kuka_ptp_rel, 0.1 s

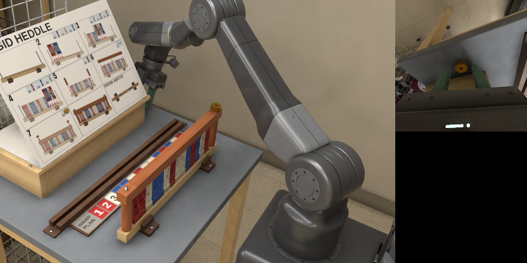R joints 23 69 41 19 73 -103, 700 -258 32, 8 30 -95, -96 27 0, 44. Torso joints 503. Base. Camera -11 744 801, 36 -73 -58, -86 -50 9

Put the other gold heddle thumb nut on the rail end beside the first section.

PTP_REL {A1 -0.10, A2 0.20, A3 0.21, A4 0.05, A5 -0.42, A6 -0.04}
